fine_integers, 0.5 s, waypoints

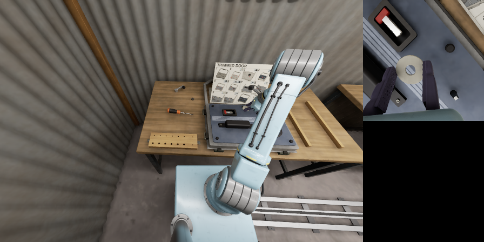R 550 -251 151, 26 39 -88, 83 -56 0, 41. Base. Head 0 55. Camera 12 185 742, 57 0 -82, 0 -100 0
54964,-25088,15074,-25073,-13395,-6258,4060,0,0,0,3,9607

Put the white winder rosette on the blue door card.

52440,-32533,12389,-24873,-13665,-6214,148,0,0,0,1,9606
